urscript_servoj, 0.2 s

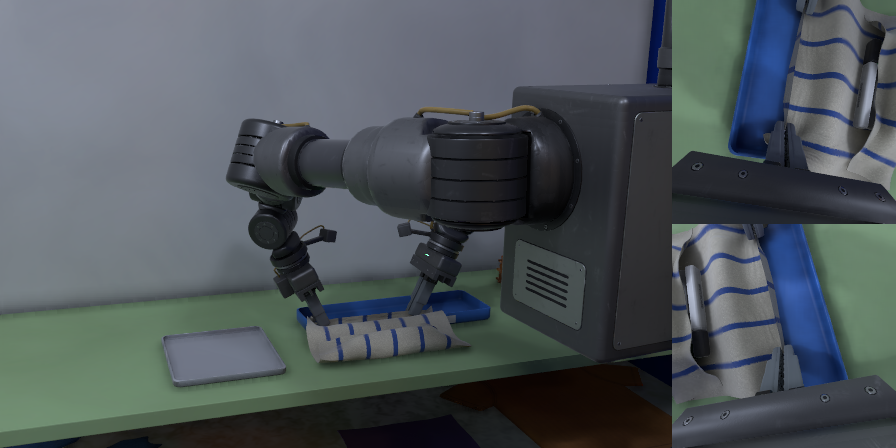R joints 88 5 -115 61 -42 19 72, 635 5 20, 5 42 -90, 99 -11 0, 3. L joints 87 20 -113 53 -54 34 35, 651 190 20, -5 -43 -90, -99 12 0, 2. Torso joints 703. Base. Camera -603 712 524, 89 -39 -23, -40 -92 1
servoj([1.5385, 0.0821, -2.0135, 1.0704, -0.7341, 0.3402, 1.2550]) # right
rq_move(247) # right
servoj([1.5171, 0.3547, -1.9709, 0.9255, -0.9484, 0.5870, 0.6022]) # left
rq_move(249) # left
set_torso([0.703])
set_base([0.000, 0.000, 0.0000])

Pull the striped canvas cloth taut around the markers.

servoj([1.5359, 0.0891, -2.0088, 1.0956, -0.7387, 0.3231, 1.2651]) # right
rq_move(241) # right
servoj([1.5107, 0.3721, -1.9566, 0.9614, -0.9495, 0.5584, 0.6160]) # left
rq_move(248) # left
set_base([0.000, 0.000, -0.0004])
